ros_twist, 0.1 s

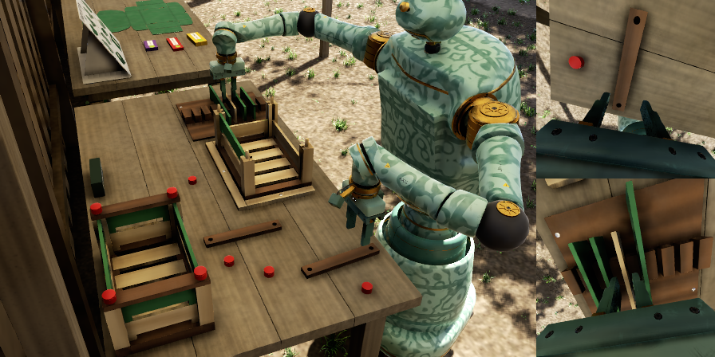R 508 -542 72, 0 0 -100, 100 0 0, 24. L 418 239 66, 0 0 -100, 6 -100 0, 54. Base. Camera 918 1012 869, -27 -76 -59, -94 34 0

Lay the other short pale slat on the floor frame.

right_twist: {linear: {x: 0.002, y: 0.002, z: -0.072}, angular: {x: 0.00, y: 0.00, z: 0.00}}
right_gripper: {position: 0.024}
left_twist: {linear: {x: 0.000, y: 0.000, z: 0.000}, angular: {x: 0.00, y: 0.00, z: 0.00}}
left_gripper: {position: 0.054}
cmd_vel: {linear: {x: 0.000, y: 0.000}, angular: {z: 0.00}}
